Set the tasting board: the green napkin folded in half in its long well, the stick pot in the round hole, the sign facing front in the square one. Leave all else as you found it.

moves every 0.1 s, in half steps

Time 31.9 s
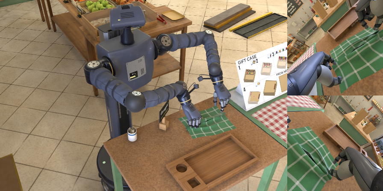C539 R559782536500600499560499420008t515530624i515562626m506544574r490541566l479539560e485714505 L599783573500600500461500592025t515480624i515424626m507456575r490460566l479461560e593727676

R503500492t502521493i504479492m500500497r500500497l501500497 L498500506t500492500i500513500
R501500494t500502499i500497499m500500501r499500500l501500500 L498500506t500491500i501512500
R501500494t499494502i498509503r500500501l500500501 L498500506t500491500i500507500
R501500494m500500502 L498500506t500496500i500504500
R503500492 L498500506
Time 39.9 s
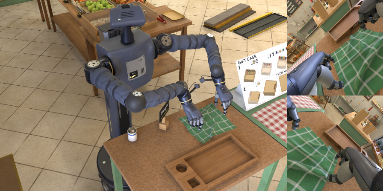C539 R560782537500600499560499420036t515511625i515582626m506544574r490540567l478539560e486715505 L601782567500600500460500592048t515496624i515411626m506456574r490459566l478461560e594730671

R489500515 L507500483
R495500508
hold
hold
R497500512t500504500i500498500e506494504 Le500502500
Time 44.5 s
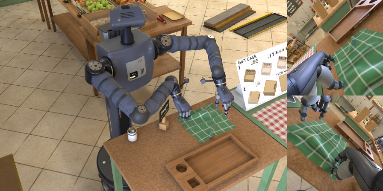C539 R550791561500600500560500420001t516535623i516558624m507544567r490540560l479539554e489742514 L602782566500600500460500592048t515496624i515411626m506456574r490459566l478461560e595732669

R502484500t500491502i499510502m500500502l500500501
R504468500500500502500t500480502i499521502m500501504r500500504 L500502498
R505462492t499473501i499526501m500501504r500499505l500500502
R507468485t500478500i500520500m500501503r500499505l500500502e501478492 L500502498500500498500
R510482473t500488499i500511499m500499504r500500502e493480485
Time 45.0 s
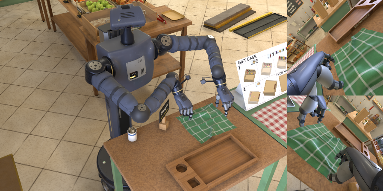C539 R551784559499600500560501420041t515509625i515586626m507544571r490540565l478540556e490739513 L602782566500600500460500592048t515496624i515411626m506456574r490459566l478461560e595732669

R511494465r500500501l500500502e487488483
R513500463e485492483 L498502500
R513502463l501500502 L500502500
R513502463 L500502500
R513502463
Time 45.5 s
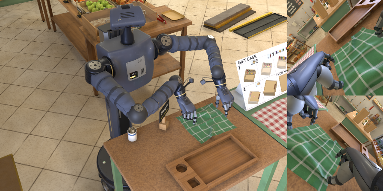C539 R554783550499600500560501420047t515505624i515590626m507543574r490540566l479540559e486736509 L602783566501600500460500592048t515496624i515411626m506456574r490459566l478461560e595732669

R513502463 L498502500
R511504463 L500504500
R509510469 L500512500
R508520477 L500520500
R505528488 L500528500
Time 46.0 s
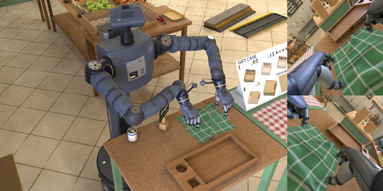C539 R557785542499600500560501420047t515504624i515590626m507543574r490540566l479540559e483737506 L602785566501600500460500592048t515496624i515411626m506456574r490459566l478461560e595733668

R500530498 L500528500
R498518500 L500518502
hold
R500500500
hold
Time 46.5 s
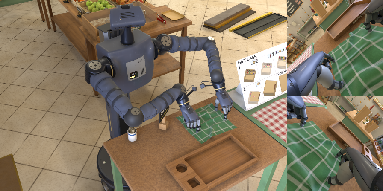C539 R558790541499600500560501420047t515504624i515590626m507543574r490540566l479540559e482739506 L602789566501600500460500592048t515496624i515411626m506456574r490459566l478461560e595734668

hold
L500502498
hold
L500502500
L500502500
L500504500
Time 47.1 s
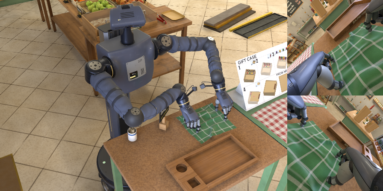C539 R558790541499600500560501420047t515504624i515590626m507543574r490540566l479540559e482739506 L602790566501600500460500592048t515496624i515411626m506456574r490459566l478461560e595734668

hold
L500502500
L498502500
L500504500
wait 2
R500500500 Lt500495500i500503500
L500504502t500494500i500504500
Lt500494500
Lt500494500i500505500
L500506500
Lt500494500i500505500
Li500505500
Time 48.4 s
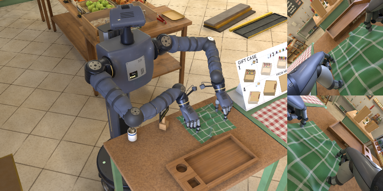C539 R558790541499600500560501420047t515504624i515590626m507543574r490540566l479540559e483739507 L602790565501600500460500592043t514492624i514413625m506456574r490459566l478461560e595735668

Li500505500
L500504502i501506500
Lt501499500
Li501506500
L500506500
Li500506500
hold
L500504502i500506500
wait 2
Li500505500
L498506502
Li500505500
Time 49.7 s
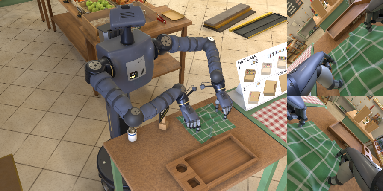C539 R558790541499600500560501420047t515504624i515590626m507543574r490540566l479540559e482739506 L602790565501600500460501592040t515492624i514419625m506456574r490459566l478461560e595735668

hold
Li501505500
Lt501497500i501502500
Lt501492500i501506499m500500499l501500499
Lt501487500i502512499m500500497r500500497l501500497
L500504502t501485500i502514499
Lt501485499i501512499m500500497r500500497l501500497
Lt501486498i500509498m500500497r500500497l501499498
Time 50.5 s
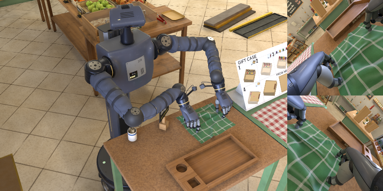C539 R558790541499600500560501420047t515504624i515590626m507543574r490540566l479540559e483739507 L602790566501600500460500592025t515484624i516432624m506456571r490459563l479461556e595735668

Lt501486498i500507499m500500497l501499498
Lt501488498i501507499m500500497r500500497l500500498
L500504498t501490499i501506500m500500497l500500498
Lt500492499i500506499m500500497r499500497l500500498
L500504500t500492499i500505499m500500497l500499498
